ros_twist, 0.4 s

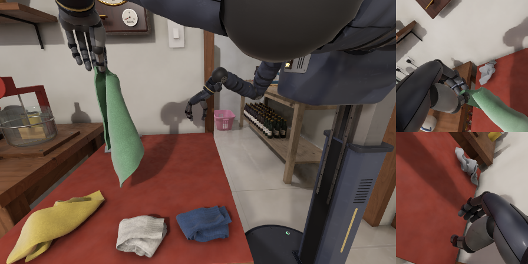R 408 -299 918, 0 -14 -99, 100 0 0, 40, tips 15 20 125, 21 74 126, 4 75 126, -12 75 121, -28 76 110. L 640 80 1162, 12 -28 -95, -37 88 -30, 1, tips 16 -41 122, 22 -57 125, 4 -56 124, -12 -53 122, -28 -55 109. Base. Camera 417 548 1161, -1 -94 -35, -100 2 -3

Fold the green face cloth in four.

right_twist: {linear: {x: -0.037, y: -0.033, z: 0.000}, angular: {x: -0.05, y: 0.00, z: 0.00}}
right_gripper: {position: 0.040}
right_thumb: {thumb_x: 0.000, thumb_y: 0.000, thumb_z: 0.000}
right_index: {index_x: 0.000, index_y: 0.000, index_z: 0.000}
right_middle: {middle_x: 0.000, middle_y: 0.000, middle_z: 0.000}
right_ring: {ring_x: 0.000, ring_y: 0.000, ring_z: 0.000}
right_little: {little_x: 0.000, little_y: 0.000, little_z: 0.000}
left_twist: {linear: {x: 0.021, y: 0.061, z: -0.024}, angular: {x: 0.14, y: 0.05, z: -0.47}}
left_gripper: {position: 0.000}
left_thumb: {thumb_x: 0.000, thumb_y: 0.000, thumb_z: 0.000}
left_index: {index_x: 0.000, index_y: 0.000, index_z: 0.000}
left_middle: {middle_x: 0.000, middle_y: 0.000, middle_z: 0.000}
left_ring: {ring_x: 0.000, ring_y: 0.000, ring_z: 0.000}
left_little: {little_x: 0.000, little_y: 0.000, little_z: 0.000}
cmd_vel: {linear: {x: 0.000, y: 0.000}, angular: {z: 0.000}}
